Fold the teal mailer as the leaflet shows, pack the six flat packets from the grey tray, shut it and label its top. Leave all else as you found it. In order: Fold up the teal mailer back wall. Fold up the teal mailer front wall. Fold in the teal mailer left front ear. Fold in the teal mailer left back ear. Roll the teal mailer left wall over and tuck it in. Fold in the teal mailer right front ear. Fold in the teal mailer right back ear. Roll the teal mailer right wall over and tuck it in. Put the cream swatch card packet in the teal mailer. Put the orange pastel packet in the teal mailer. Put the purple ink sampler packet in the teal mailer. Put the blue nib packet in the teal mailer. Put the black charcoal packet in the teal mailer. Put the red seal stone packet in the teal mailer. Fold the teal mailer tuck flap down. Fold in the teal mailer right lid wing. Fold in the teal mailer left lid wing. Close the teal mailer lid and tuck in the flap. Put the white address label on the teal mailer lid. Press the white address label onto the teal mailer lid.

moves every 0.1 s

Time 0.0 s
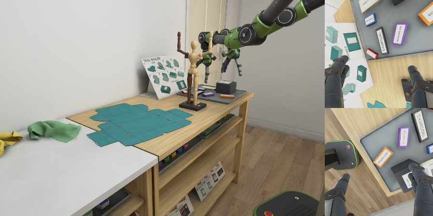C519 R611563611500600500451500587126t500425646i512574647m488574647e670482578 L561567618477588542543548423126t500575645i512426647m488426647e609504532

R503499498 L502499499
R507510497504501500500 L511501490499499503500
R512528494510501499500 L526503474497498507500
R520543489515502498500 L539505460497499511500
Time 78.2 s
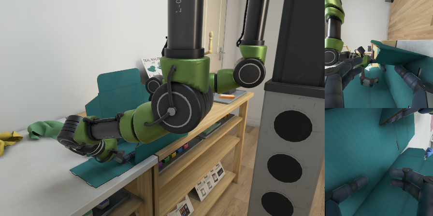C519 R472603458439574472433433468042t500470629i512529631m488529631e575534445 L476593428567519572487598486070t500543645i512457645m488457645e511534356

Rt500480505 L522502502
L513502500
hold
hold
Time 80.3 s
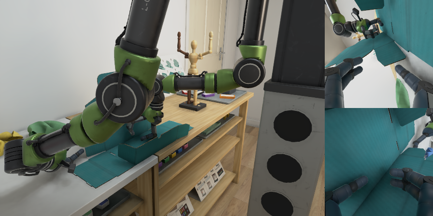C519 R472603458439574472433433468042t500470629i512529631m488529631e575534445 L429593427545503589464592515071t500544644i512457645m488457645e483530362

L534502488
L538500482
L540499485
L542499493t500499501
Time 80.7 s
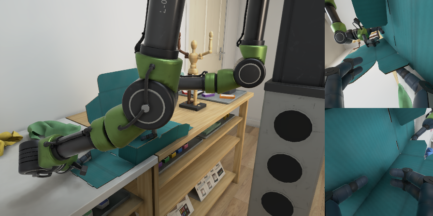C519 R472603457439574472433433468042t500470629i512529631m488529631e575534445 L441592423545505589462591514071t500544644i512457645m488457645e497533359

L542501504
L540500515
L536500525
L530500531500501499500
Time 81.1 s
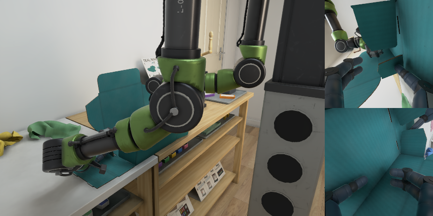C519 R472603457439574472433433468042t500470629i512529631m488529631e575534445 L454593426545505589462591514070t500544645i512457645m488457645e510534357

L520500536498502498500
L510500538496504497500t500500499
L501500536495505496500
L495500529495505497500
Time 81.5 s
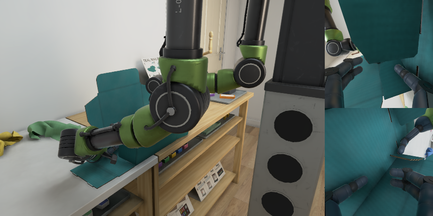C519 R472603457439574472433433468042t500470629i512529631m488529631e575534445 L460592438549507587465593512070t500543644i512457645m488457645e509534357

L496500505495503496500t500501500
L497499480495502495500
L491497464496502495500
L481495463t500501500
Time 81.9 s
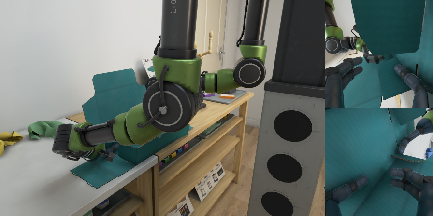C519 R472603457439574472433433468042t500470629i512529631m488529631e575534445 L458592435552509585470595508070t500544644i512457645m488457645e507534358

L468493477502501502500t500501500
L459493494506499507500
L454496514508499510500
L457499528508499510500
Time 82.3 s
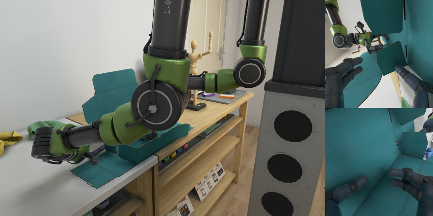C519 R472603457439574472433433468042t500470629i512529631m488529631e575534445 L448590430552508585467594511071t500544644i512457645m488457645e498533360

L474501537506500508500
L494501539504499505500
L511500527
L520498512
